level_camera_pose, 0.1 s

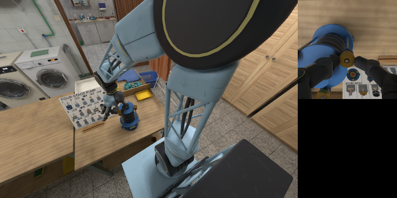R -206 555 405, 0 100 0, -92 0 -38, 24, tips 0 -26 176, 30 102 174, 0 21 177, -30 106 171. Base. Camera 1631, 0 73 68, 100 0 0
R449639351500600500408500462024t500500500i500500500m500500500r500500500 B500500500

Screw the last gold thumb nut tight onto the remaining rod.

R449639351500600500400500500009t500510497i500507495m500488496r500503498
